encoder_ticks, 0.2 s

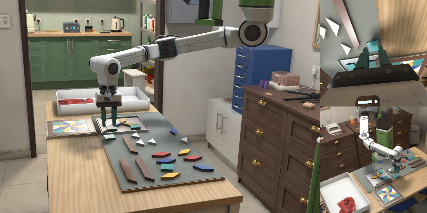R joints -24 76 -89 61 -102 84 -64, 640 510 85, 0 0 -100, 50 87 0, 29. Torso joints 485. Base. Camera -450 1380 565, 66 -70 -28, -72 -69 2
1770,2916,1030,2736,884,3003,1316,29,485,0,0,2048

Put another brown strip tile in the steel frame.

1712,2906,1026,2734,878,2993,1373,29,485,0,0,2048
